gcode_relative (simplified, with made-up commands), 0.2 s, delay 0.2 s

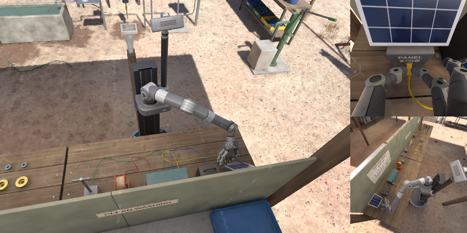R 706 475 65, 67 -16 -73, -21 -98 2, 7, tips 0 -15 174, 30 95 176, 0 15 176, -30 94 176. Camera 1230 -259 1554, -57 24 -79, 32 94 6

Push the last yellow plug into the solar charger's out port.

G91 G1 X-4.4 Y0.4 Z0.3 A0.0 B0.0 C0.0 S0.0
